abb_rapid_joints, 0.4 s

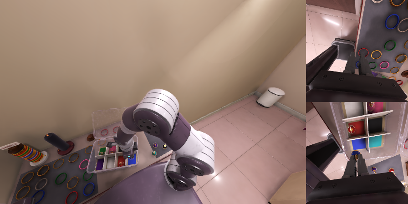R joints -40 0 34 120 -1 27 147, 264 -17 978, 0 -1 -100, 96 -27 0, 11. L joints 57 2 23 132 2 24 -149, 193 388 990, 1 -2 -100, 100 -1 1, 16. Torso joints 735. Base. Camera 14 -34 1615, 64 -32 -70, -44 -90 0
T_ROB_R: MoveAbsJ [-40.3,-0.3,34.4,119.8,-0.9,26.5,146.8], vmax, fine, tool0;
T_ROB_R: g_MoveTo 10.9;
T_ROB_L: MoveAbsJ [56.9,1.6,22.5,132.3,2.0,24.2,-149.4], vmax, fine, tool0;
T_ROB_L: g_MoveTo 15.9;
Set_torso [735.3];
Set_base [0.0,0.0,0.0];

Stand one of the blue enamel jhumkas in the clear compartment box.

T_ROB_R: MoveAbsJ [-42.5,0.4,34.3,119.0,-0.9,26.9,150.5], vmax, fine, tool0;
T_ROB_R: g_MoveTo 0.4;
T_ROB_L: MoveAbsJ [60.4,2.1,22.5,131.7,0.1,24.2,-150.7], vmax, fine, tool0;
